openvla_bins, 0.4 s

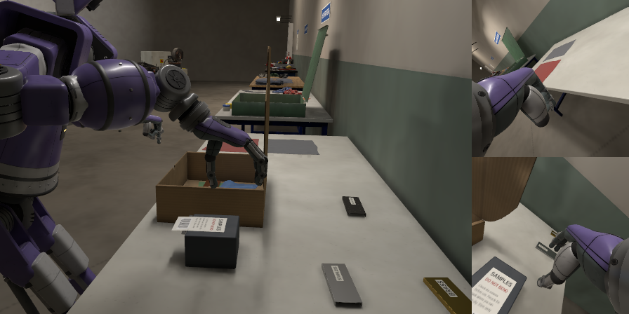R 0 45 815, 12 96 25, 99 -12 -2, 73, tips 15 3 124, 21 91 125, 4 91 125, -13 91 122. L -309 -64 1612, 17 89 42, -70 41 -59, 0, tips 21 -44 80, 18 -48 125, 6 -44 75, -10 -40 66. Base. Camera 1251, 1 -97 -25

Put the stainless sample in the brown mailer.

155 129 117 128 128 133 196 128 128 128 128 128 128 128 128 128 128 128 128 128 128 128 128 128 128 0 128 128 128 128 128 128 128 128 128 128 128 128 128 128 128
